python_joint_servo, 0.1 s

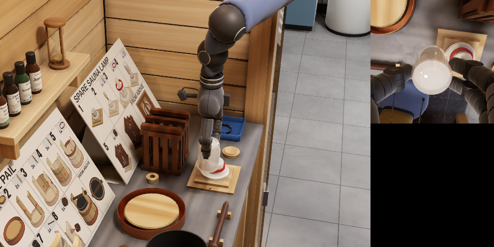R joints 122 24 -121 104 -66 24 -117, 753 -81 165, 0 1 -100, 26 -96 -1, 49, tips 0 -38 176, 15 32 178, -15 34 178. Torso joints 531. Base. Camera 220 1205 1062, 36 -78 -52, -90 -43 2
arm.servo_j([2.127, 0.415, -2.109, 1.823, -1.155, 0.415, -2.050])
arm.gripper.move(0.049)
arm.move_thumb(0.000, -0.038, 0.176)
arm.move_index(0.015, 0.032, 0.178)
arm.move_middle(-0.015, 0.034, 0.178)
torso.move(0.531)
base.move(0.000, 0.000, 0.000)

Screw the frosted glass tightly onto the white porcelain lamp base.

arm.servo_j([2.167, 0.437, -2.128, 1.822, -1.159, 0.450, -2.232])
arm.gripper.move(0.034)
arm.move_thumb(0.000, -0.024, 0.174)
arm.move_index(0.015, 0.021, 0.175)
arm.move_middle(-0.015, 0.022, 0.175)
